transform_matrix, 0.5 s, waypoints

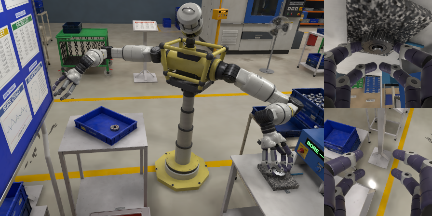R 822 -731 198, 68 -32 -67, -42 -91 0, 76, tips 30 -50 235, 29 51 235, -29 51 235, -29 -51 235. L 442 904 51, 28 58 -77, -90 44 0, 76, tips 30 49 235, 29 -52 235, -29 -15 226, -29 15 226. Camera 1762 906 1063, -72 -49 -49, -58 82 4
right matrix: 0.603 -0.424 0.676 0.822 -0.283 -0.906 -0.316 -0.731 0.746 -0.001 -0.666 0.198; gripper: 0.076; thumb: 0.030 -0.050 0.235; index: 0.029 0.051 0.235; middle: -0.029 0.051 0.235; ring: -0.029 -0.051 0.235
left matrix: -0.336 -0.900 0.276 0.442 -0.693 0.435 0.575 0.904 -0.638 0.002 -0.770 0.051; gripper: 0.076; thumb: 0.030 0.049 0.235; index: 0.029 -0.052 0.235; middle: -0.029 -0.015 0.226; ring: -0.029 0.015 0.226

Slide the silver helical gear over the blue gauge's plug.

left matrix: -0.337 -0.900 0.277 0.442 -0.695 0.436 0.572 0.902 -0.635 0.000 -0.772 0.049; gripper: 0.061; thumb: 0.029 0.023 0.228; index: 0.033 -0.011 0.223; ring: -0.029 0.016 0.226
